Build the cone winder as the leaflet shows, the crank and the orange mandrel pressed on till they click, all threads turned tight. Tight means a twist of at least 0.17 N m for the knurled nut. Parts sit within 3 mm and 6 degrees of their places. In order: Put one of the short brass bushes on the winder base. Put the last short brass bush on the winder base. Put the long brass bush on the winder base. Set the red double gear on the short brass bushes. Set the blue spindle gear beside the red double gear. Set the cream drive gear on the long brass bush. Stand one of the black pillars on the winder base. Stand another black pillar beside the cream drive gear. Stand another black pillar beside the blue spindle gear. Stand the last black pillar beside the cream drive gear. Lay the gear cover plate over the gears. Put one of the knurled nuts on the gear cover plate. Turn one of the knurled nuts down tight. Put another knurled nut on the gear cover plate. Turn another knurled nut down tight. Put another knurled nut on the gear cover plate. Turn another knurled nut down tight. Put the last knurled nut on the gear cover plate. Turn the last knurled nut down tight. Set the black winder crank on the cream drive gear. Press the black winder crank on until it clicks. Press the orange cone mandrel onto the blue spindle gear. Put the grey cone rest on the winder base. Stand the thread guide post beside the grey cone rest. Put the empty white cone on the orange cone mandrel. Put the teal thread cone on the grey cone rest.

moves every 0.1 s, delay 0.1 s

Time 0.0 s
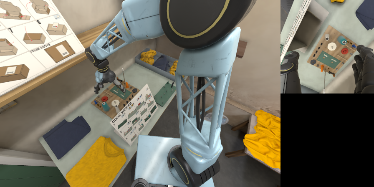C555 R453643360500600500400500510152t500408676i530590678m500590678r470590678e531514299

hold
Ri500503499r500503499
Ri500513494r500513494
Ri500520490r500520490
Ri500528483r500528483
Ri500522485r500522485
Ri500512491r500512491
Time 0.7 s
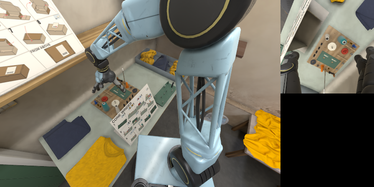C555 R453643360500600500400500510152t500407676i530615665m500590678r470615665e531514299

Ri500506494r500506494
hold
hold
R501499500t500504500m500497500
R502497500t500507500m500493500
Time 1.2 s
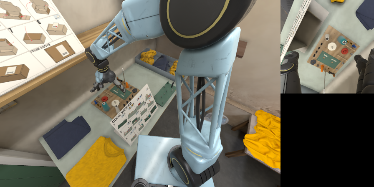C555 R453643360500600500400500510152t500407676i530620662m500590678r470620662e531514299

R504495501500501500500t500510500m500490500
R507494501500502500500t500510500m500490500
R510493502500504500500t500510499m500490499
R513493503500505500500t500508499m500490499
R514494504500506500500t500507499m500489499
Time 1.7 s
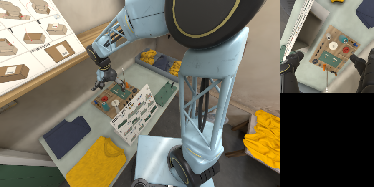C555 R457640361500600501401500514129t500422676i530619662m500575678r470619662e532513297

R515495504500506500500t500506500m500489500
R514495503500506500500t500507500m500489500
R514495503500506500500t500507500m500489500
R514495503500506500500t500508500m500489500
R515496504500506500500t500509500m500489500
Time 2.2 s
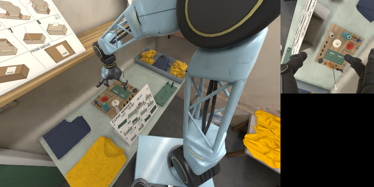C555 R464638362500600501403499524104t500431676i530619662m500558678r470619662e536511293

R515496503500506499500t500509500m500488498
R515496503500506499500t500509500m500488493
R514496503500506500500t500509500m500488488
R514496504500506500500t500509500m500489485
R515496504500506500500t500509500m500490489
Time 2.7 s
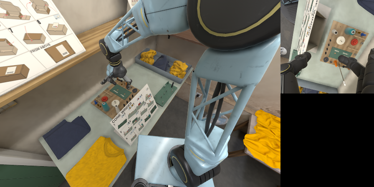C555 R472636364500600501406500535072t500443676i530619662m500539669r470619662e539509290

R515496503499506500500t500510496m500491494
R515496502499506500500t500511491m500490498
R515496501500506500500t500511486m500494499
R515496501500506500500t500510485m500495500
R515496500500506500500t500510489m500496500
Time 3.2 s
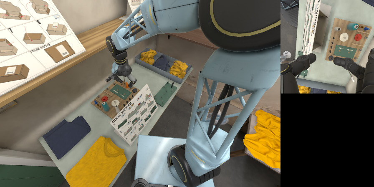C555 R479634365500600500411500545043t500460666i530619662m500526660r470619662e542508287

R515495499500507499500t500509494
R515495497500507499500t500507499
R514495495500506500500t500506501
R513495494500506500500t500506501
R509496495500504500500t500502500m500498499
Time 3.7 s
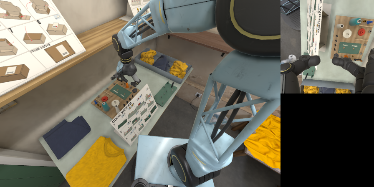C555 R487632364500600500417499555028t500471658i530619662m500522660r470619662e545506282

R504498497t500505498i500503498m500492497r500503498
Rt500502500i500505495m500501500r500506495
Rt500502499i500505496m500498499r500505496
Rt500501501i500504496m500504502r500503497
R503499498500502500500i500502498
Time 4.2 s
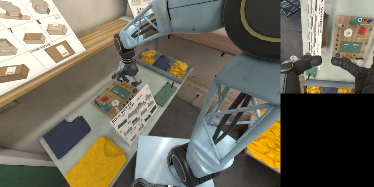C555 R488631363500600500418500557021t500475657i530623658m500519659r470624658e546505279

R507497494500504500500r500502498
R509495489500506500500r500504496
R509494487500506500500
R507495487500506500500
R505495487499506500500
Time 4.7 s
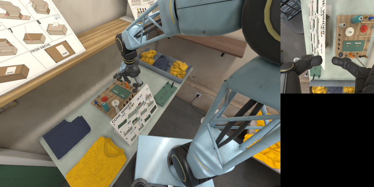C555 R492629358500600501423499564023t500476658i530624657m500521660r470622659e547504274

R504495486499506499500
R503496486500506499500
R502496485500506500500
R501496485500506500500
R501496485500506500500
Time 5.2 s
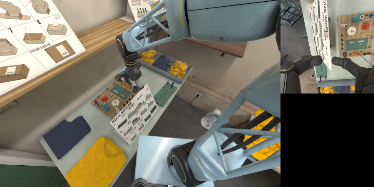C555 R493627351500600500431500572023t500476658i530625657m500521660r470622659e550503267

R500496485500506500500
R500496485499506500500
R500497485499506500500
R500497485500506500500
R500496484500506500500
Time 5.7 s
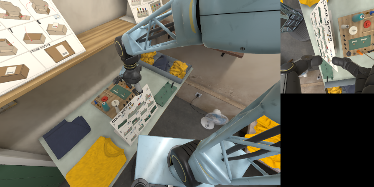C555 R493625343500600500439500579023t500476658i530625657m500521660r470622659e552502260

R500497484500506500500
R500497486499506500500
R501497486499506500500
R501497486500506500500
R500498487500505500500
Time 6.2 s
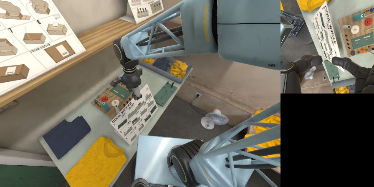C555 R493623335500600500448500586023t500476658i530625657m500521660r470622659e554502253

R500499489500504500500
R500500488499504500500
R500501485499505500500
R500501487500504500500
hold
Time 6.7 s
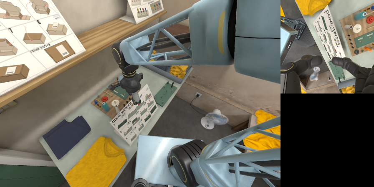C555 R493623328500600500456500590023t500476658i530625657m500522660r470622659e555502247

hold
hold
R500500500
B500500497
B500500488
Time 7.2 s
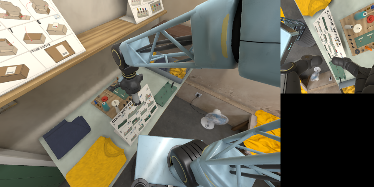C555 R493623328500600500456500590023t500476658i530625657m500522660r470622659e556502246

B500500476
B500500465
B500500454
R501500501 B500500444
B500500436
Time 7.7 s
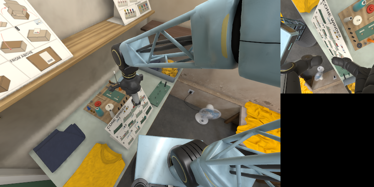C555 R493623328500600500456500590023t500476658i530625657m500522660r470622659e556502246

B500500430
B500500425
R501499500500501500500 B500500423
B500500423
B500500425
